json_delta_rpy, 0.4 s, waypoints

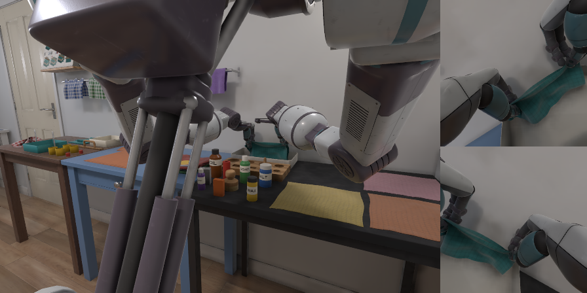R 951 103 889, 41 -1 -91, 91 0 41, 0, tips 22 51 152, 31 68 154, 6 64 153. L 951 283 866, 41 -3 -91, -91 5 -41, 0, tips 21 -45 154, 31 -63 155, 6 -61 155. Base. Camera -241 -165 1120, 86 46 -21, 47 -88 -1

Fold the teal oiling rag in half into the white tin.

{"right": {"position": {"x": -22.4, "y": 0.4, "z": -19.5}, "rotation": {"roll": 0.3, "pitch": 5.1, "yaw": 0.1}, "thumb": {"thumb_x": 3.4, "thumb_y": 25.2, "thumb_z": -11.0}, "index": {"index_x": -1.9, "index_y": -17.9, "index_z": -8.1}, "middle": {"middle_x": -0.1, "middle_y": -4.5, "middle_z": -3.2}}, "left": {"position": {"x": -20.9, "y": 0.0, "z": -16.2}, "rotation": {"roll": 0.2, "pitch": 5.1, "yaw": 0.0}, "thumb": {"thumb_x": 2.7, "thumb_y": -25.1, "thumb_z": -8.8}, "index": {"index_x": -2.0, "index_y": 16.8, "index_z": -7.0}, "middle": {"middle_x": 0.4, "middle_y": 8.0, "middle_z": -4.5}}}
